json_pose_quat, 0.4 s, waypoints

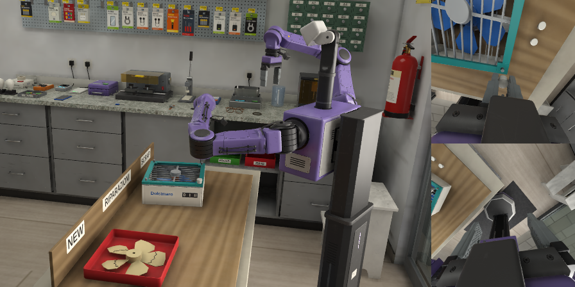R 408 -119 450, 0 0 -100, 0 -100 0, 94. L 495 230 171, 0 0 -100, 65 -76 0, 20. Base. Camera -708 1564 787, 62 -73 -31, -75 -66 5
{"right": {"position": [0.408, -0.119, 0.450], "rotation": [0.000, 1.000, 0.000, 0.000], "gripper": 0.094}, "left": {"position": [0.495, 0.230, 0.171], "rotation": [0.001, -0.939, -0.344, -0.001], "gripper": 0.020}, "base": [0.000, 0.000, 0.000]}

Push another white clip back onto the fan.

{"right": {"position": [0.407, -0.119, 0.450]}, "left": {"position": [0.494, 0.230, 0.164], "rotation": [0.002, -0.940, -0.342, -0.001], "gripper": 0.000}}
